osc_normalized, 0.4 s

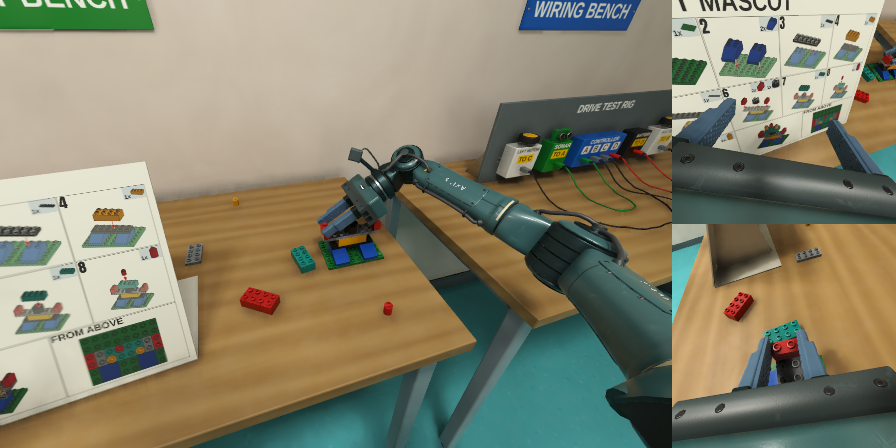R 574 -151 81, 1 84 -55, 100 -1 0, 30. L 372 355 208, 74 -34 -57, -42 -91 -1, 110. Base. Camera 113 -27 414, 79 -25 -57, -30 -95 0

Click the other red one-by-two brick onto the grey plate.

[0.000, 0.000, 0.007, -0.006, 0.003, 0.000, 0.27, 0.000, 0.000, 0.000, 0.000, 0.000, 0.000, -1.00, 0.000, 0.000, 0.000]
